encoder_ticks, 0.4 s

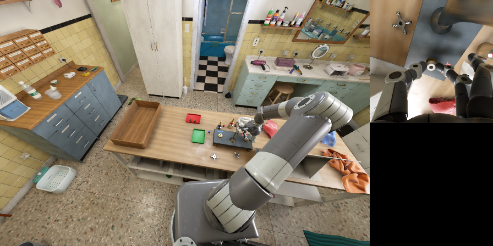R joints 57 52 25 95 -43 47 -35, 512 -368 98, 0 0 -100, 99 11 0, 19, tips 0 -23 176, 30 95 176, 0 20 178, -30 94 176. Torso joints 921. Base. Camera 16 151 925, 63 -4 -77, -7 -100 0
2701,2645,2331,3123,1554,2578,1650,19,0,-23,176,30,95,176,0,20,178,-30,94,176,921,0,0,2048

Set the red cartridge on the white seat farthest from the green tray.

2715,2622,2351,3130,1548,2605,1642,36,0,-31,176,30,114,166,0,29,178,-30,116,165,919,0,0,2048
